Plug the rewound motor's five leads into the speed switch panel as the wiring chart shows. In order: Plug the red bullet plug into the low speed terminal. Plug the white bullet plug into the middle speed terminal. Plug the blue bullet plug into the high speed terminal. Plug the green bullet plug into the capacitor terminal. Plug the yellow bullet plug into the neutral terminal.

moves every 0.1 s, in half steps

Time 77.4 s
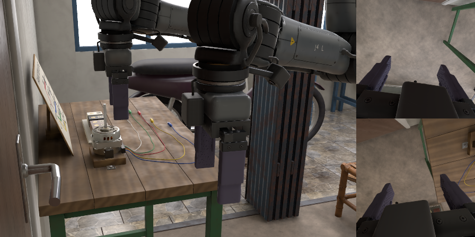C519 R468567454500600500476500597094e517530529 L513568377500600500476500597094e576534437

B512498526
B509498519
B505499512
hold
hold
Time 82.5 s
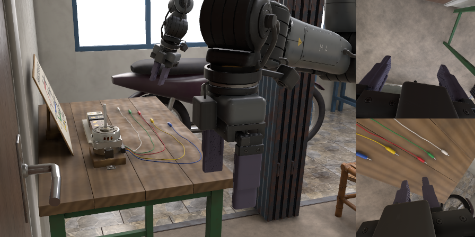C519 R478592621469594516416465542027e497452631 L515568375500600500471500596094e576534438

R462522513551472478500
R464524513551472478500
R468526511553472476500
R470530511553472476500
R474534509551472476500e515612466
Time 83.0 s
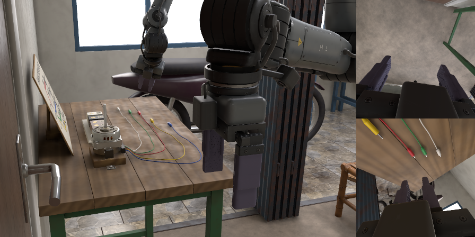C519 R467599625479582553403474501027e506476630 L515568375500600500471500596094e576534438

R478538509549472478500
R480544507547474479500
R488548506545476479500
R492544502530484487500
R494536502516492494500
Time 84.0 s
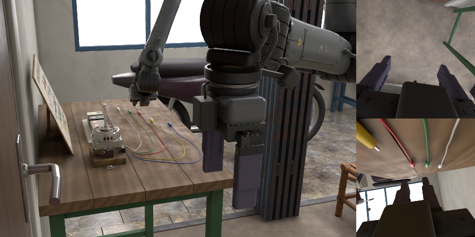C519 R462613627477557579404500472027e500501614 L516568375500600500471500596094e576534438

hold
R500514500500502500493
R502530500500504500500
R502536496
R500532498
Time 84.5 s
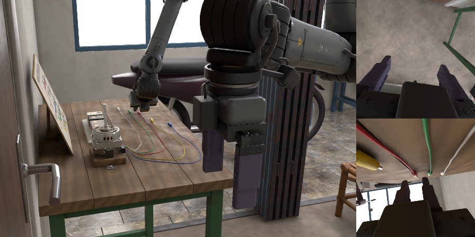C519 R462619627478557580404500473021e500505611 L516568374500600500471500596094e576534438

R498524500
R500516500
R500508500
hold
hold
R500500500498500500480
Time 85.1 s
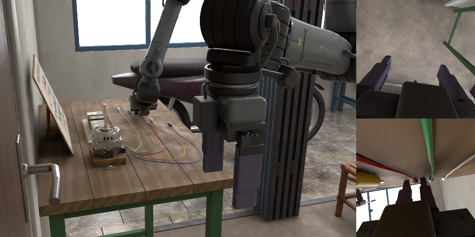C519 R462622627478557579404500473020e499508608 L516568375500600500471500596094e576534438

hold
hold
hold
hold
hold
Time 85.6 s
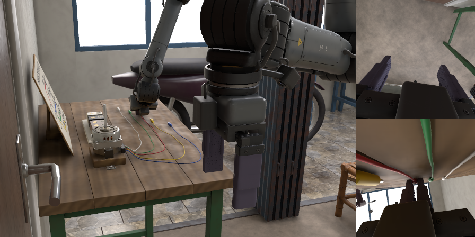C519 R462622627478557579404500473009e499507608 L516568375500600500471500596094e576534438

hold
hold
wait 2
R498484496498504500500
R496464488492508504500
R491450478480518511500
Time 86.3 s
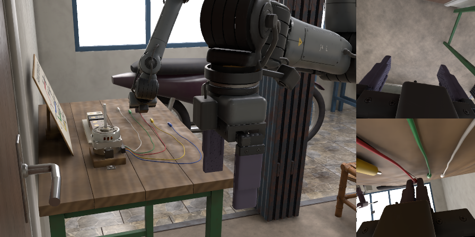C519 R461618626480559578403498476008e501505612 L516568374500600500471500596094e576534438

R483444461467526517500
R474446447459532523500
R470450439455534525500e547486523
R470456435453536525500e544498511
R468462433453538527500
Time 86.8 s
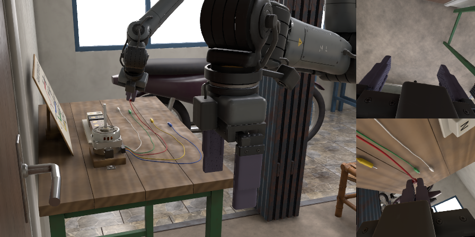C519 R455604611485582555404475511008e513499620 L516568375500600500471500596094e576534438

R470468429453538527500
R468472427453538527500
R468478427451538526500
R470484427451538526500
R472488427451536526500
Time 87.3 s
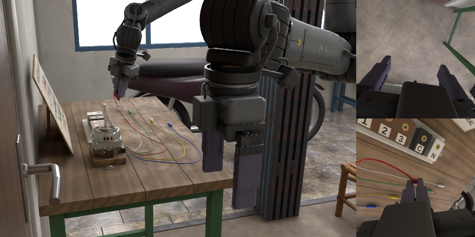C519 R447597591477595520424469557008e525503618 L515568375500600500471500596094e576534438

R472492425453536527500
R472498423453538527500
R474504421451536526500
R476514425453536527500
R476522431457534525500
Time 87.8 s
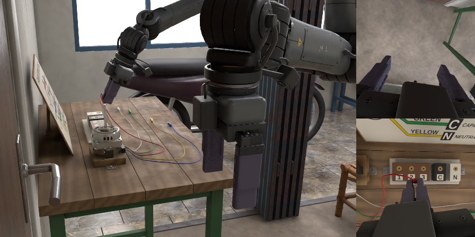C519 R440597570455589489457489589008e538511609 L516568375500600500471500596094e576534438

R482530441469524517500
R487536456484512509500
R491534474494504504500
R496528488
R500516496
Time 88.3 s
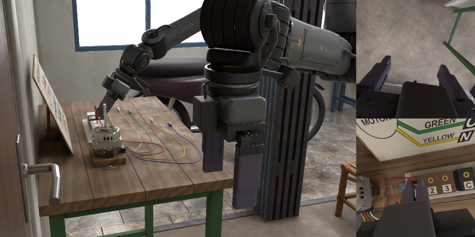C519 R436605560446582482468500595008e540519599 L516568374500600500471500596094e576534438

hold
R500500500
hold
hold
R500506500
R500512500
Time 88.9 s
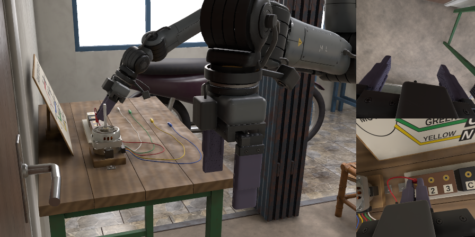C519 R436607559446582482468500595008e540519599 L516568375500600500471500596094e576534438

R500514500
R500512500
R500510500
R500510500
R502508500
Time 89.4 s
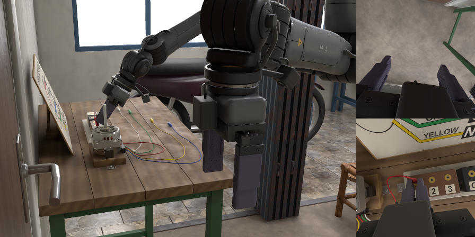C519 R436610559446582482468500595008e539520598 L516568375500600500471500596094e576534438

hold
hold
R502510500
R504518500
R506524500
R510526500
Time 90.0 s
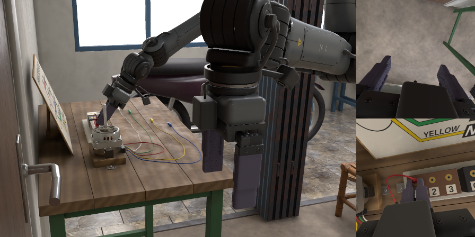C519 R436611559445581481468500595008e539521597 L515568375500600500471500596094e576534438

R510524500
hold
R504510500
R502502500
R500500500
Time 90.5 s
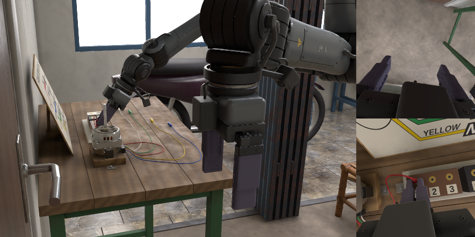C519 R436612559445582482468500595008e539521597 L515568375500600500471500596094e576534438

R500498500
R500498500500500500500
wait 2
R500502500
R500504500500500500512
R502506500
hold
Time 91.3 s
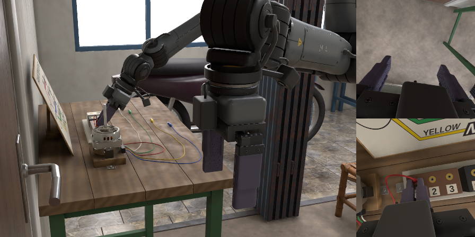C519 R437612559445582482468500595011e539521597 L515568375500600500471500596094e576534438

hold
hold
hold
R500498502
R506488506
R514476514502498498500
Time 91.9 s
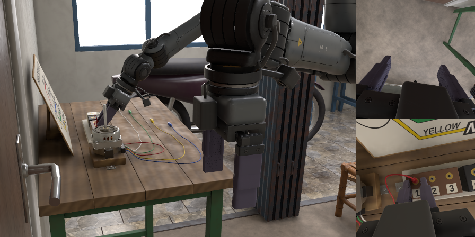C519 R437612560446582482468500595020e539521597 L515568374500600500471500596094e576534438

R517466531512490494500
R515460548524480489507
R512460566537472483500
R508466578545466479500
R503474584547462475500
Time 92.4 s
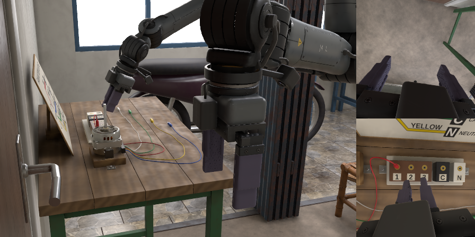C519 R441602574459591495449481584020e535511611 L516568375500600500471500596094e576534438

R499480586547462475500
R499486588547464477500
R499492588547464475500
R497496588547464475500
R495498586547462477500
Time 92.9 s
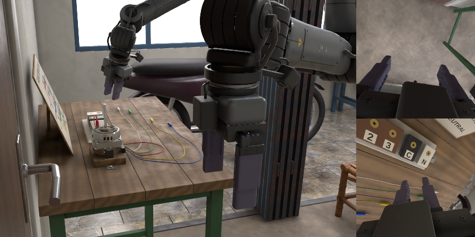C519 R441599596475594522421467551027e519502619 L516568375500600500471500596094e576534438

R499504586547462477500
R499508584547464477500
R497512582547464477500
R497518582547464477500
R500524580547464477500
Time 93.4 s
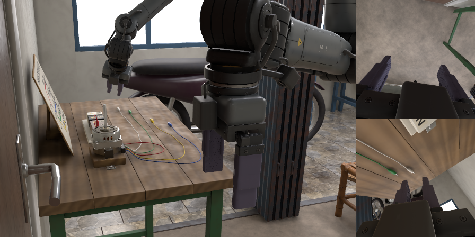C519 R440601622480579558403475500027e507497620 L515568375500600500471500596094e576534438

R500528574545464477500
R500532564541468481500
R500536550535472483500
R501536530524478489500
R502534514514486494500
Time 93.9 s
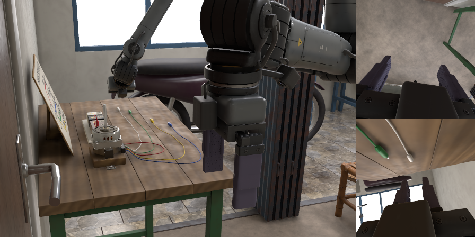C519 R440610638473559576405498468027e497500614 L516568375500600500471500596094e576534438

R502522504506494496500
hold
R500500500500500500500
hold
R500502498500500500492
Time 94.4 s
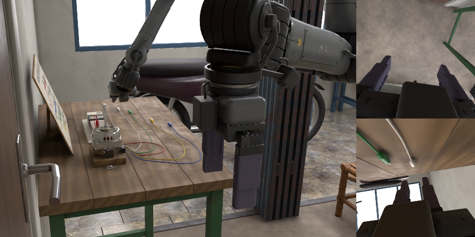C519 R440613639472557577406501465027e496502612 L516568375500600500471500596094e576534438

R500514498
R500528498
R500536498
R500532498
R500524500
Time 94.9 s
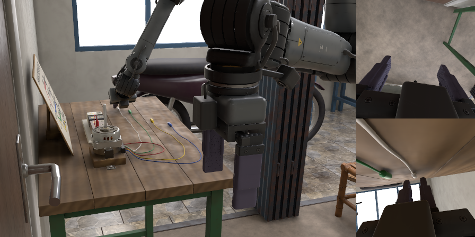C519 R440620639472557577406501465019e495508606 L515568374500600500471500596094e576534438

R500516500
R500508500
hold
hold
R500500500500500500481
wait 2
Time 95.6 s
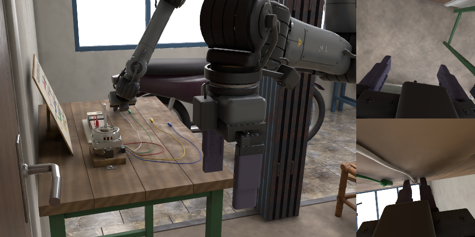C519 R440622639472557577406500465019e495509604 L516568375500600500471500596094e576534438

hold
hold
hold
hold
hold
R500482496496504502500
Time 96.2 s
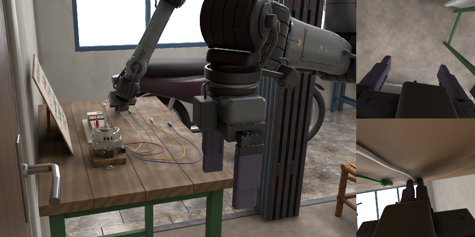C519 R440622638472557577406500466008e495509604 L516568374500600500471500596094e576534438

R500464490490508506500
R497450476478518511500
R493444456465528517500
R488444442457534521500
R486448434451538522500
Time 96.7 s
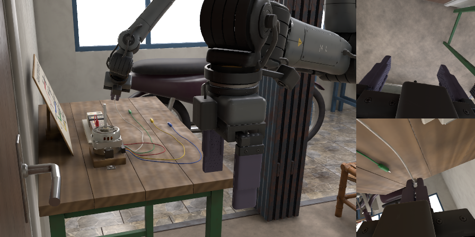C519 R438607627479575563402480491008e502500617 L515568375500600500471500596094e576534438

R488456428449540524500
R490462426451542524500
R492470426451542522500
R492474424449540522500
R492478424449538524500
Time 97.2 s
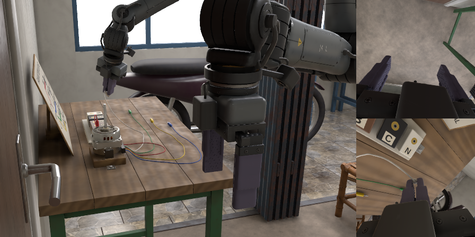C519 R436598606478593530415466541008e514501618 L515568375500600500471500596094e576534438

R494484424451538524500
R494490422451540524500
R494494422451540524500
R496498420451538524500
R496504422451538524500
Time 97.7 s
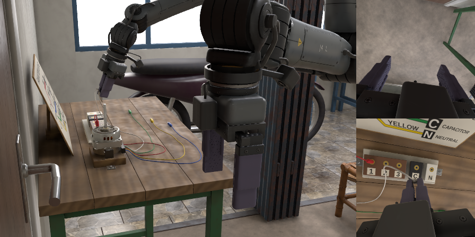C519 R434596585461592498446479582008e529508614 L516568375500600500471500596094e576534438

R498514424451538524500
R498524426455534523500
R498532440470524515500
R499534454484512507500
R499530474494504504500
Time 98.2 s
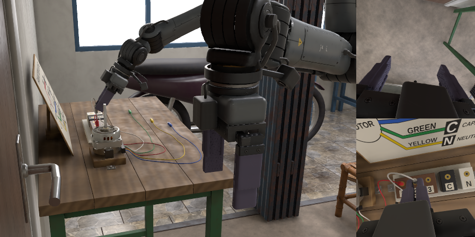C519 R434602569447583482468500595008e541518600 L516568374500600500471500596094e576534438

R500526488
R500516496500500500500
hold
hold
R500500502
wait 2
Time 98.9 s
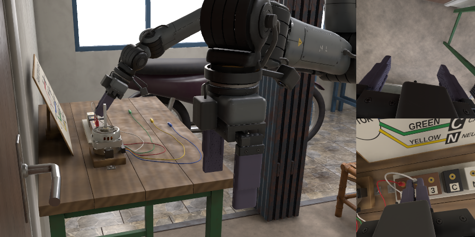C519 R434606568446582482468500595008e540520598 L516568375500600500471500596094e576534438

R500506500
R500512500
R500514500
R500512500
R500512500
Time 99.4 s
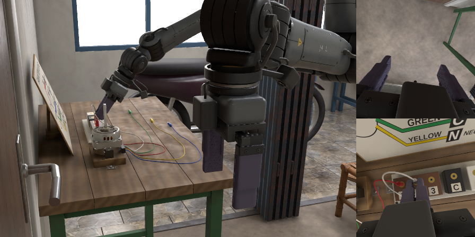C519 R434609568446582482468500595008e540520598 L516568375500600500471500596094e576534438

R500512500
hold
hold
hold
R502510500
R504518500
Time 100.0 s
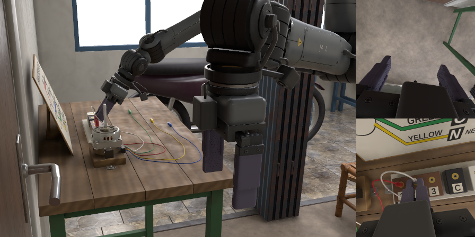C519 R434610568446582482468500595008e539521597 L515568375500600500471500596094e576534438

R508524500
R508524502
R510524502
hold
R506508500
